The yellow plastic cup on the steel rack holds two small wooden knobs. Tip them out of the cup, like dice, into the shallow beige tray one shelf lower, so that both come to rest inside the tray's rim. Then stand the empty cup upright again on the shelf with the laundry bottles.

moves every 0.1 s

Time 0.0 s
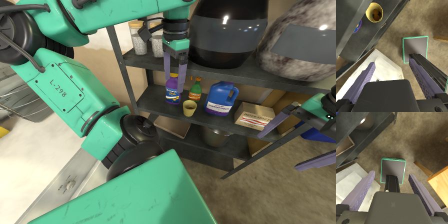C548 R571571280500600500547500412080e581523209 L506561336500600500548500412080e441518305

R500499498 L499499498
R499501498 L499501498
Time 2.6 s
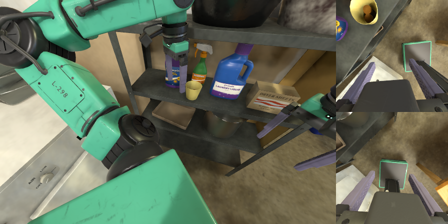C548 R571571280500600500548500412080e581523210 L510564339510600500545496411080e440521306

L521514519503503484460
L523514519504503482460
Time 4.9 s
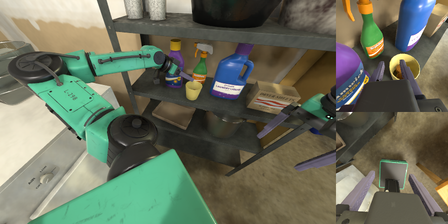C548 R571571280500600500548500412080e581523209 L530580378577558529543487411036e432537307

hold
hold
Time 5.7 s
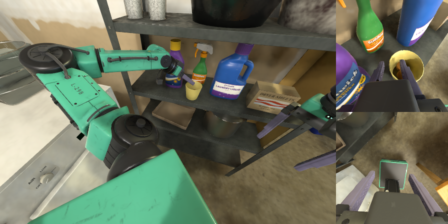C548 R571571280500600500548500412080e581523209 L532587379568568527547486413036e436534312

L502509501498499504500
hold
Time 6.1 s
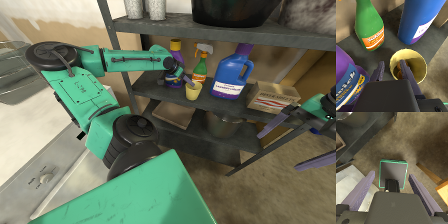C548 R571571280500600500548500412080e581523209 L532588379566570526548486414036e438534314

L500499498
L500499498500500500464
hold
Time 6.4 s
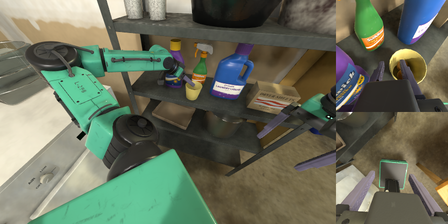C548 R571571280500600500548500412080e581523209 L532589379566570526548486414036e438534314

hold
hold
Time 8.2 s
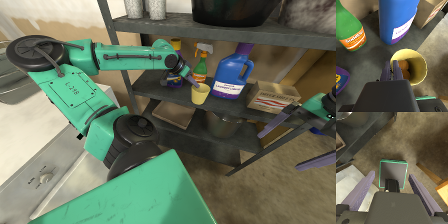C548 R571571280500600500548500412080e581523210 L538582362567572517544480412005e436531310

L520514458491509504500
L520523463492508504500
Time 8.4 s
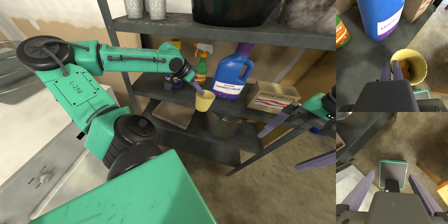C548 R571571280500600500548500412080e581523210 L543586354565575508539476411005e438531312

L518531469493507505500
L516536475495506505500
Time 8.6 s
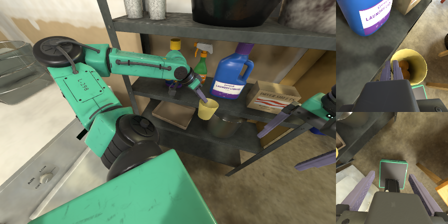C548 R571571280500600500548500412080e581523210 L547594348562578501536473411005e441533317

L514539481497504505500
L511540487499502505500
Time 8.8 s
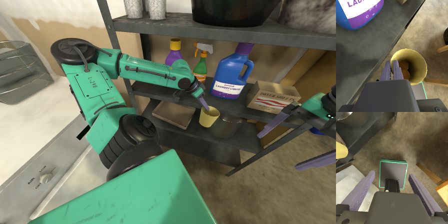C548 R571571280500600500548500412080e581523209 L550603344559581498534472410005e445535321

L507541493501499504500
L502542499505497504500
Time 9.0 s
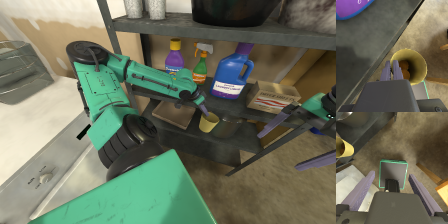C548 R571571280500600500548500412080e581523209 L551613343556583499536475410005e448537325

L497543504508495504500
L490540509511492504500
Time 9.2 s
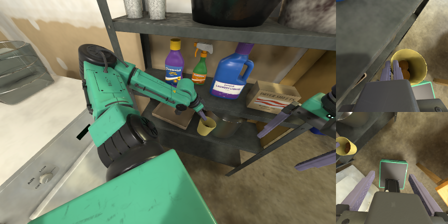C548 R571571280500600500548500412080e581523209 L550622345553585507541482410005e451540328

L483536514513490503500
L479531518515490503500
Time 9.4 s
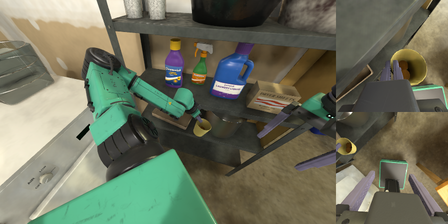C548 R571571280500600500548500412080e581523209 L546630348550585520548492413005e452542329

L478527521516491502500
L478523526516492502500
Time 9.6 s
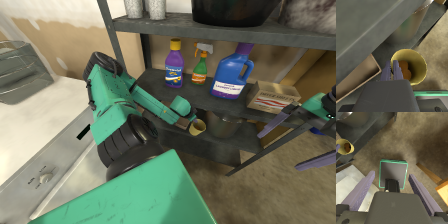C548 R571571280500600500548500412080e581523209 L542635352547583530552501415005e452545329

L478520529516493502500
L478517533516494503500
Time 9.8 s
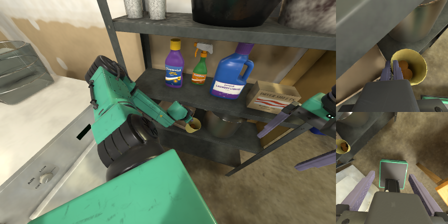C548 R571571280500600500548500412080e581523209 L536641360543579545558514419005e452548330

L480514535516494503500
L485509530513496503500
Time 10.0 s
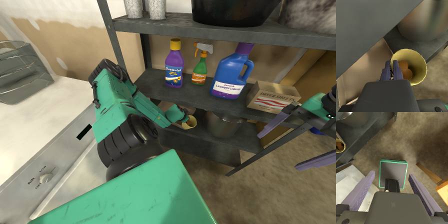C548 R571571280500600500548500412080e581523209 L532644368539574555560525424005e453551331

L489505521509498502500
L494502511505499501500
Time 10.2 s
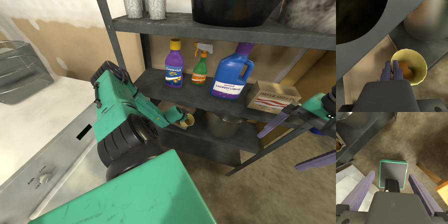C548 R571571280500600500548500412080e581523209 L530645372537571559561530426005e454553331

hold
hold
hold
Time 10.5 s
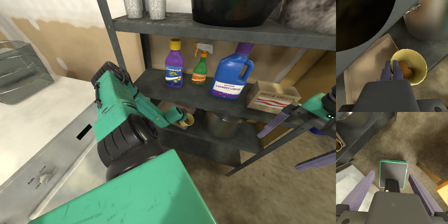C548 R571571280500600500548500412080e581523209 L530645372537571560561530427004e454553331

L496500508503499501500
L492502519506498502500
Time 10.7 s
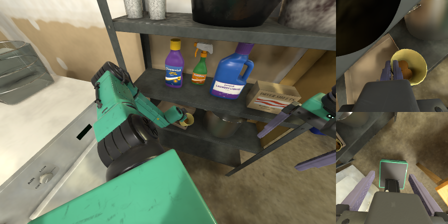C548 R571571280500600500548500412080e581523209 L530645374536570561561532427004e454554331

L488506529509498504500
L486509534511498506500
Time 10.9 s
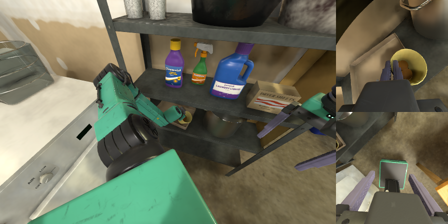C548 R571571280500600500548500412080e581523209 L527647380533567566561538431004e455556332

L485509535512499508500
L484508533513500510500
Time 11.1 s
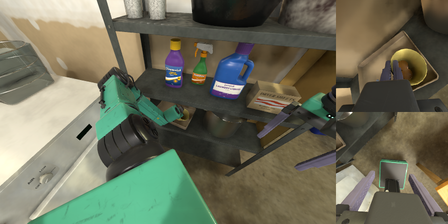C548 R571571280500600500548500412080e581523209 L524649388529563572559547435004e457559332

L485504527514500512500
L487502521514500512500
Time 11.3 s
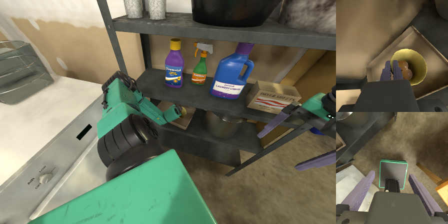C548 R571571280500600500548500412080e581523209 L521651395524558578554559440004e459563332

L489500518514501512500
L490499516513501513500
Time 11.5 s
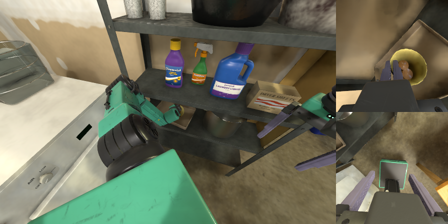C548 R571571280500600500548500412080e581523209 L518651399519551584548569446004e460566333

L490499514513501513500
L490499512513501512500
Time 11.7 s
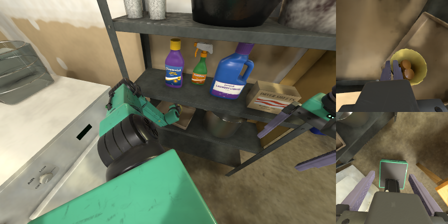C548 R571571280500600500548500412080e581523209 L516651402515545588540579453004e462569332

L491498511513501512500
L492498510513501513500
